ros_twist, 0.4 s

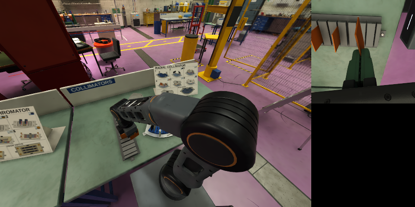R 321 127 175, 1 1 -100, -98 -20 -1, 1. Base. Camera 13 130 674, 63 -32 -71, -45 -89 0

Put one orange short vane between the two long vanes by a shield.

twist: {linear: {x: 0.031, y: -0.248, z: 0.023}, angular: {x: -0.02, y: 0.00, z: 1.04}}
gripper: {position: 0.000}
cmd_vel: {linear: {x: 0.000, y: 0.000}, angular: {z: 0.000}}
